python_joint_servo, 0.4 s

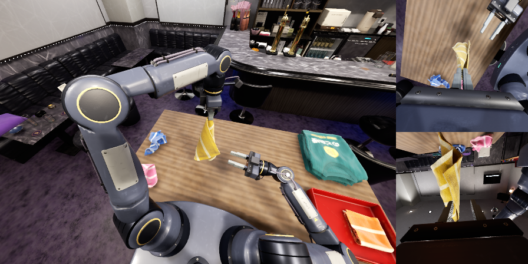R joints 78 105 86 120 132 -46 -66, 390 -61 264, 13 99 0, -99 13 0, 41. L joints -22 26 12 76 -22 89 -36, 454 68 443, 0 0 -100, -95 -31 0, 3. Torso joints 594. Base. Camera 48 18 823, 63 16 -76, 25 -97 0
right.servo_j([1.356, 1.835, 1.497, 2.095, 2.301, -0.797, -1.149])
right.gripper.move(0.041)
left.servo_j([-0.388, 0.459, 0.206, 1.329, -0.378, 1.561, -0.632])
left.gripper.move(0.003)
torso.move(0.594)
base.move(0.000, 0.000, 0.000)

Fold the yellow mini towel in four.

left.gripper.move(0.005)
